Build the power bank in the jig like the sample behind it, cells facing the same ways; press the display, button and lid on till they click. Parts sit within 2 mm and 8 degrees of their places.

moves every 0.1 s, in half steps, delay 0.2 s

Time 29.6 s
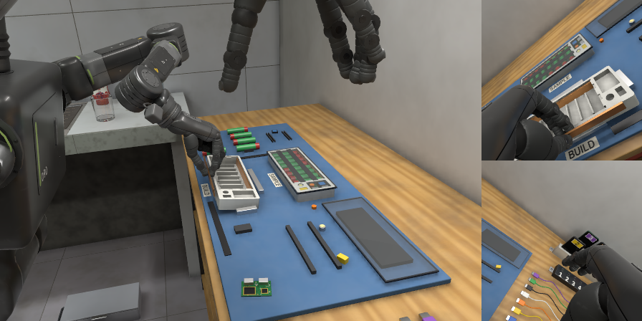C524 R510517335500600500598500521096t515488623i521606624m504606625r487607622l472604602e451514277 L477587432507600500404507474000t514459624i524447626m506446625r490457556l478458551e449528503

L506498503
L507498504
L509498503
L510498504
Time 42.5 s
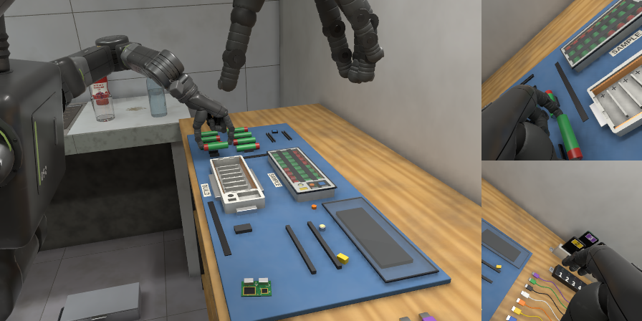C524 R510517336500600500598500521096t515488623i521606624m504606625r487607622l472604602e451514277 L478587473500600500402500479039t515490624i515415625m506456564r490459557l479459552e403535532

L533498385
L532498386r500499499e620480416
L532498383e612480408
L532498386e599486404
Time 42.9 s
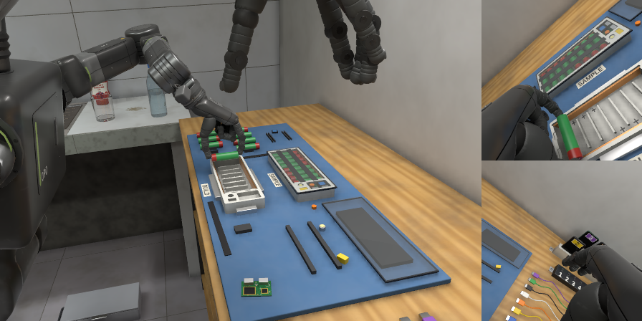C524 R510517335500600500598500521096t515488623i521606624m504606625r487607622l472604602e451514277 L485585450499600500402499479040t515490624i515415625m506455563r490458557l478458551e430529521

L531498388e587490398
L525502408
L516508440
L507512473
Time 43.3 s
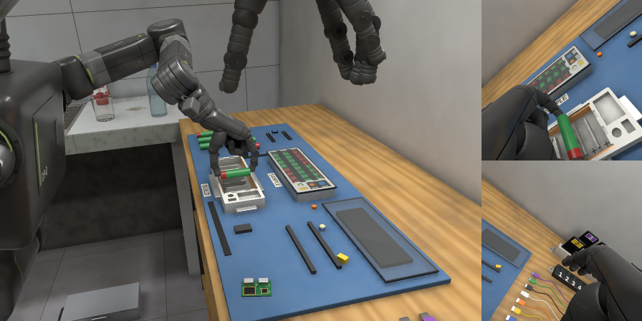C524 R510517335500600500598500521096t515488623i521606624m504606625r487607622l472604602e451514277 L492585427499600500402499479040t515490624i515415625m506455563r490458556l478458551e450525501

L500506492
hold
hold
L499498501
